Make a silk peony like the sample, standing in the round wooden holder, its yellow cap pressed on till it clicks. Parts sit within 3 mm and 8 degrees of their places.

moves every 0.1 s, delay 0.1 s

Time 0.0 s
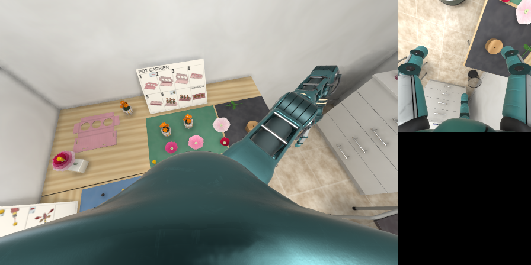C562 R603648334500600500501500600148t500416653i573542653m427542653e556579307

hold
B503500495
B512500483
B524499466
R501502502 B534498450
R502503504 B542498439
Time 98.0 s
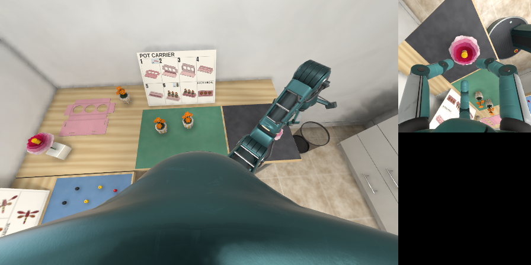C562 R585626338499600500413499450052t500466653i530517652m470517652e539616295

hold
hold
hold
hold
hold
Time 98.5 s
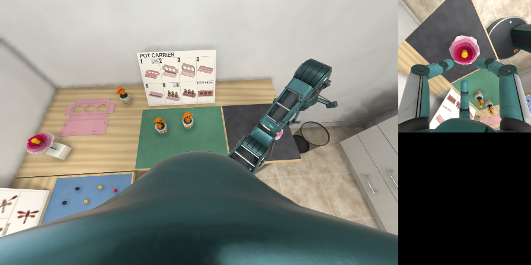C562 R585626338499600500413499450052t500466653i530517652m470517652e539616295

hold
hold
hold
hold
hold
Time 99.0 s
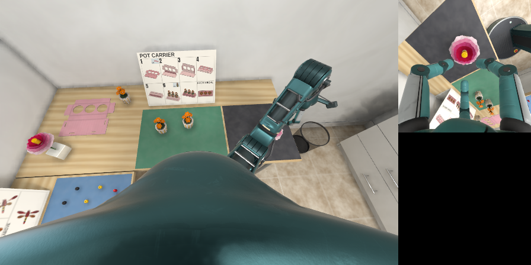C562 R585626338499600500413499450052t500466653i530517652m470517652e539616295

done
